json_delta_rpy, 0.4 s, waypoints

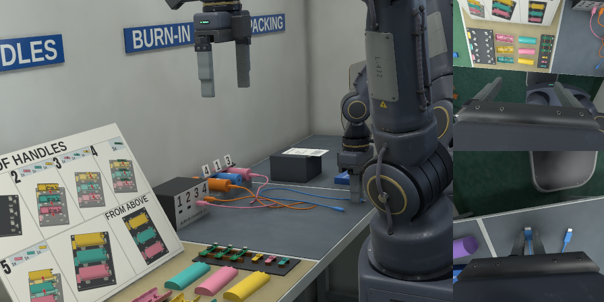R 316 -303 13, 0 -1 -100, 7 100 -1, 15. L 354 240 360, 0 0 -100, 0 -100 0, 110. Base. Camera -200 1194 488, 50 -84 -21, -87 -49 -6

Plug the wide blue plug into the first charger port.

{"right": {"position": {"x": 19.2, "y": 23.3, "z": 55.7}, "rotation": {"roll": 0.1, "pitch": 0.4, "yaw": -16.5}, "grip": 0.00}, "left": {"position": {"x": -0.3, "y": 0.1, "z": 0.1}}, "base": {"forward": 0.2, "left": 0.0, "turn_left": 0.0}}
